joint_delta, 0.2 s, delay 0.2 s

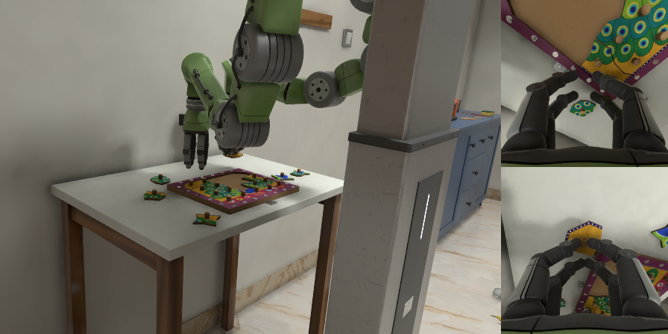R joints -6 -16 65 53 135 127 -55, 492 -153 67, 1 -1 -100, -96 -29 -1, 7, tips 19 -12 146, 18 12 146, -18 6 146, -18 -6 146. L joints -23 3 17 94 118 151 89, 443 38 65, 0 -2 -100, -62 79 -1, 20, tips 18 18 147, 18 -18 146, -18 -17 147, -18 18 146. Torso joints 711. Base. Camera -404 803 363, 62 -74 -26, -75 -66 7

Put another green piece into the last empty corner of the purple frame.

R395339532634495516574493t500507498i500490496m500492496r500508496 L614629412414572401718500t500500500i500500500m500500500r500500500 B500500500
